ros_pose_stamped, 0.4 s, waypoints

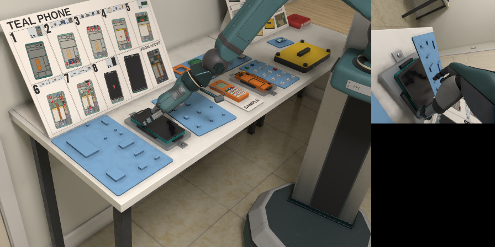R 483 -500 851, -12 -54 -83, 98 -21 0, 58, tips 15 -3 124, 15 96 126, 6 44 66. Base. Camera 1280 25 1507, -72 -39 -58, -52 85 7
pose: {position: {x: 0.4825, y: -0.5004, z: 0.8506}, orientation: {x: 0.746, y: 0.600, z: -0.224, w: 0.181}}
gripper: {position: 0.0576}
thumb: {thumb_x: 0.0148, thumb_y: -0.0028, thumb_z: 0.1243}
index: {index_x: 0.0152, index_y: 0.0957, index_z: 0.1260}
middle: {middle_x: 0.0064, middle_y: 0.0439, middle_z: 0.0663}
base: {forward: 0.0000, left: 0.0000, turn_left: 0.000}

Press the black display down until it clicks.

pose: {position: {x: 0.4828, y: -0.5006, z: 0.8744}, orientation: {x: 0.745, y: 0.601, z: -0.226, w: 0.182}}
gripper: {position: 0.0581}
thumb: {thumb_x: 0.0148, thumb_y: -0.0030, thumb_z: 0.1243}
index: {index_x: 0.0152, index_y: 0.0963, index_z: 0.1255}
middle: {middle_x: 0.0064, middle_y: 0.0435, middle_z: 0.0736}
